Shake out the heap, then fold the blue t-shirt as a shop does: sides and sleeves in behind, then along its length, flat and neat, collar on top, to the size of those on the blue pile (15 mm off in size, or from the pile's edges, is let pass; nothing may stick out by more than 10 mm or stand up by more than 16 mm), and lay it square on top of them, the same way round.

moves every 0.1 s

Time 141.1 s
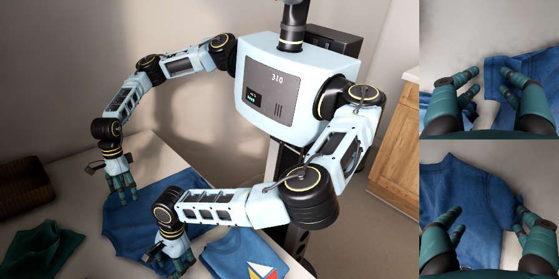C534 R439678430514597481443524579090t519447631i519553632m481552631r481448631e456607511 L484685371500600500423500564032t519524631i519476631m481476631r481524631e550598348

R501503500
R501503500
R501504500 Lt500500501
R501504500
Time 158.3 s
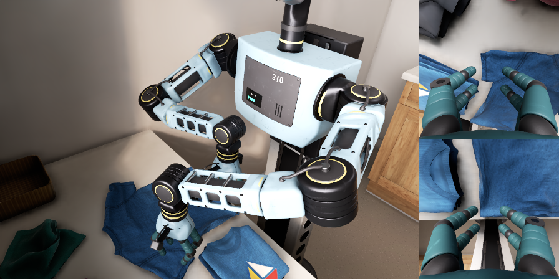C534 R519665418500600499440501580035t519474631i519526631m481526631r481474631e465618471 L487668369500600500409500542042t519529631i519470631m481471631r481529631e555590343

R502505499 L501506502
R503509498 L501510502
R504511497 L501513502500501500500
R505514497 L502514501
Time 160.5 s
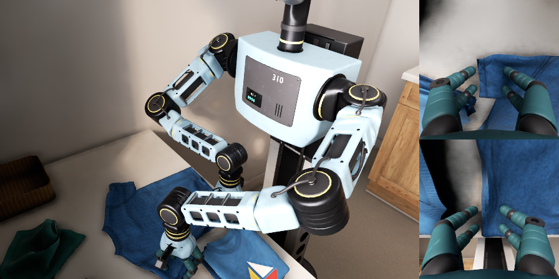C534 R521685416500600500439500579035t519474631i519526631m481526631r481474631e469625471 L488685370500600500410500543044t519530631i519470631m481470631r481530631e554599346

R501502500 L501503501
R501502500 L501503501
R500502501 L500503501t500497500i500505500m500505500r500495500
R500502501 L500503501t500489497i500517496m500517496r500483496
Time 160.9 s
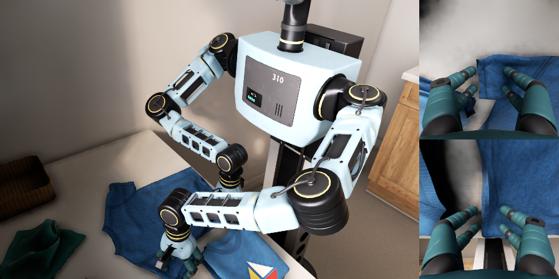C534 R521686415500600500439500579035t519474631i519526631m481526631r481474631e469625471 L488686370500600500410499543040t519528631i519472631m481472631r481528631e554599346

R500502501500500500500 L499503501t500481495i500528491m500528491r500471491
L499502501t500477492i500532486m500532486r500467486
Rt500502499i500496499m500496499r500504499 L499501501t500483494i500524489m500523489r500476489
Rt500508498i500487497m500487497r500513497 L499500502t500493500i500508499m500510498r500489497
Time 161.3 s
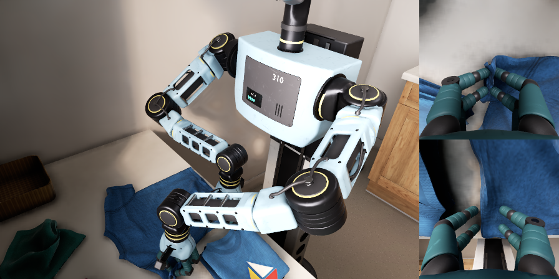C534 R521686416500600500439500579032t519475630i519524630m481524630r481476631e469625471 L488687370500600500410500543001t519511626i519494624m481492625r481508626e553600346

R500501501t500504500i500496500m500496500r500504500 L499501502499501500500t500495500i500506499m500508498r500492498
R500501502t500499501i500500501m500500501 L499501502t500501502i500498502m500500502r500500501
Rt500507499i500489497m500489497r500512497 L499502501t500509504i500486506m500488505r500512505
R499501502t500517494i500476490m500475490r500526489 L498502501500500500500t500510504i500484506m500486505r500514505
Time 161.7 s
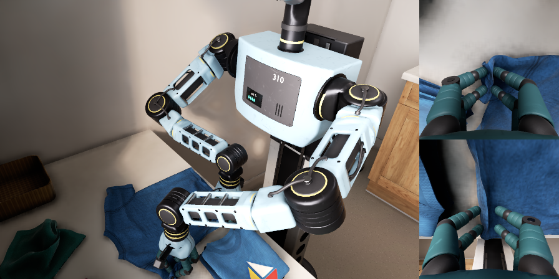C534 R521686416500600500439500579015t519482630i519514629m481514629r481486629e469625471 L487686371500600500410500544010t519513629i519487629m481487629r481512629e553600347

R499502502t500523490i500469484m500469484r500532483 L498502502t500505503i500496503m500496503r500504503
Rt500517492m500477487r500523487 Lt500497500i500507498m500506499r500495499
R499501501t500514494i500480489m500476487r500524487 L499504502t500490496i500518493m500518493r500483494
R499501502r500524486 L499503501t500483492i500527486m500527486r500474487
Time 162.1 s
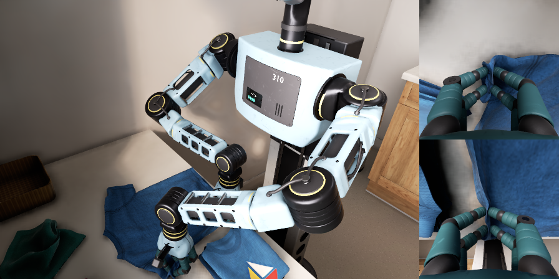C534 R521686416500600500439500579000t519489627i519505626m481508627r481492628e469625472 L486686371500600500410500544002t519511628i519493628m481491628r481508628e552600347

Rt500515494m500476486 L499501501t500482491i500527484m500527484r500473484
R499501502i500479488m500475485r500525485 L499501501
R499502502t500516493
R499502502t500516492i500478487r500526485 L499502502m500526484
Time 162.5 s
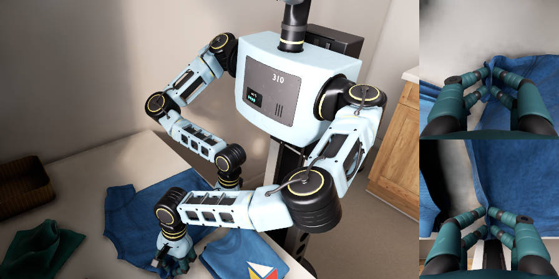C534 R521686417500600500439500579000t519490628i519505627m481508628r481491628e469625472 L486686371500600500410500544001t519510628i519493628m481491628r481507628e551600348

R499502502 L499502502
Ri500478486m500474485 L498502502
R499502502t500517492r500526484
hold
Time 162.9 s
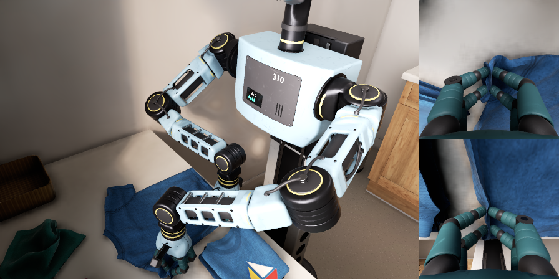C534 R521686417500600500439500579000t519490628i519505627m481508628r481491628e469625472 L485686371500600500410500544001t519510628i519493628m481491628r481507628e551600348

Rm500474484r500527484
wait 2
R500499502i500477486 L500496502
R499496502500500501500 L500490502
R499494502 L499485503500501500500
R500492502r500527483 L499482504500502500500
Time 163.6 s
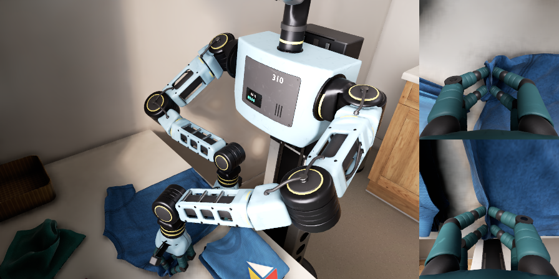C534 R520686417500600500439500579000t519490629i519505627m481508628r481492629e468624473 L485684372500600500410500544001t519510628i519493628m481491628r481508628e551599347

R501492502t500518491 L498482505500504500500
R500492502 L497483506500505500500
R499492502i500477485 L496484506500505500500
R499492503m500473483 L495484507500506500500
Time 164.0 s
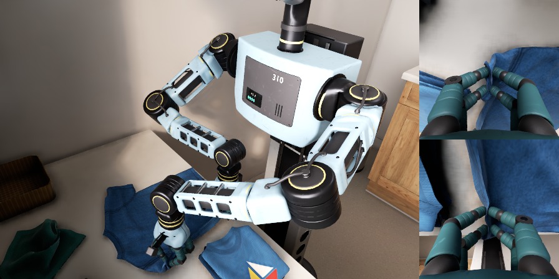C534 R520683418500600500439500579000t519490629i519505627m481508628r481492629e468623473 L484679373500600500412500548001t519510628i519493628m481491628r481508628e551596347

R499493503 L495485509500507499500
R498493503 L494485510500508499500
R498494504 L493486511500508500500
R498494504 L493487511500509500500
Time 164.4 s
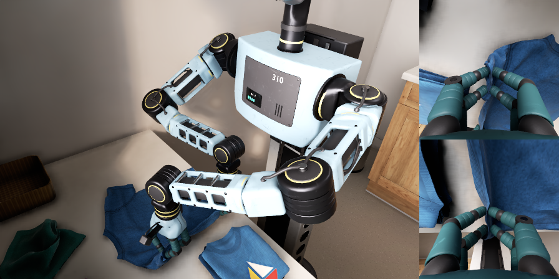C534 R519680418500600500439500579000t519490629i519505627m481508628r481492629e467622473 L482673376500600500417500556001t519510628i519493628m481491628r481507628e549594348

R498494504 L492488512500510500500
R498494504 L492489513500510500500
R497495505 L491490513500511500500
R498495505 L491491514500511500500
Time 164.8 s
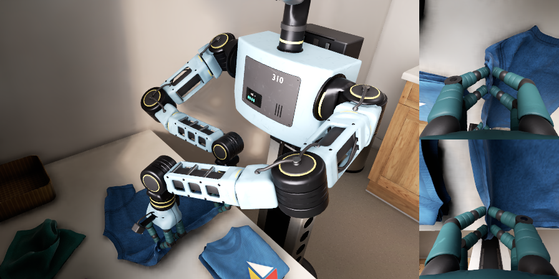C534 R518679420500600500439500579000t519490629i519505627m481508628r481492629e465622474 L479670380501600500424500565001t519510628i519493628m481491628r481507628e546593351

R497496505 L490492514500512500500i500525484
R498496505 L490494515500512501500
R498497505 L490495515500512501500
R498497505 L491496515500512501500
